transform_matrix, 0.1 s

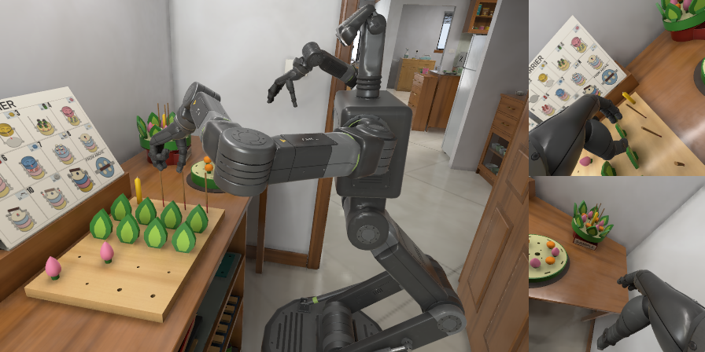R 283 -413 273, 0 0 -100, 93 -37 0, 96, tips 15 -12 123, 21 106 124, 4 106 125, -13 107 122, -28 104 102. L 537 150 181, 1 1 -100, -99 16 0, 36, tips 14 -22 124, 24 -72 125, 6 -73 125, -10 -40 66, -22 -39 60. Base. Camera 186 954 536, 10 -91 -40, -99 -13 5
right matrix: 0.365 0.931 0.004 0.283 0.931 -0.365 0.001 -0.413 0.003 0.004 -1.000 0.273; gripper: 0.096; thumb: 0.015 -0.012 0.123; index: 0.021 0.106 0.124; middle: 0.004 0.106 0.125; ring: -0.013 0.107 0.122; little: -0.028 0.104 0.102
left matrix: -0.160 -0.987 0.006 0.537 -0.987 0.160 0.011 0.150 -0.012 -0.004 -1.000 0.181; gripper: 0.036; thumb: 0.014 -0.022 0.124; index: 0.024 -0.072 0.125; middle: 0.006 -0.073 0.125; ring: -0.010 -0.040 0.066; little: -0.022 -0.039 0.060
base: 0.000 0.000 0.000

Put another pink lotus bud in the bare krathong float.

left matrix: -0.185 -0.983 0.002 0.557 -0.983 0.185 0.004 0.221 -0.004 -0.001 -1.000 0.180; thumb: 0.015 -0.022 0.124; little: -0.021 -0.039 0.060
